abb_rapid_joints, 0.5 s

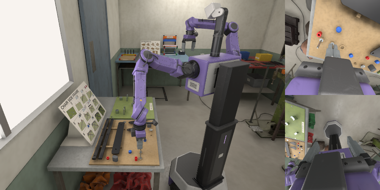R joints 151 24 72 99 3 -114 105, 357 -37 464, 0 0 -100, 0 -100 0, 94. L joints 150 63 -103 97 79 -54 -67, -95 657 60, 0 0 -100, 95 -31 0, 5. Torso joints 777. Base. Camera -743 992 702, 80 -43 -41, -47 -88 1
T_ROB_R: MoveAbsJ [150.7,24.0,72.0,99.0,2.6,-114.3,105.2], vmax, fine, tool0;
T_ROB_R: g_MoveTo 94.0;
T_ROB_L: MoveAbsJ [150.2,62.8,-102.9,97.0,78.8,-54.4,-66.5], vmax, fine, tool0;
T_ROB_L: g_MoveTo 4.7;
Set_torso [777.0];
Set_base [0.0,0.0,0.0];

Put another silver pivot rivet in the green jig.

T_ROB_R: MoveAbsJ [150.6,23.9,71.9,98.9,2.5,-114.3,105.1], vmax, fine, tool0;
T_ROB_L: MoveAbsJ [147.1,53.8,-96.4,103.1,74.5,-52.0,-61.0], vmax, fine, tool0;
T_ROB_L: g_MoveTo 0.0;
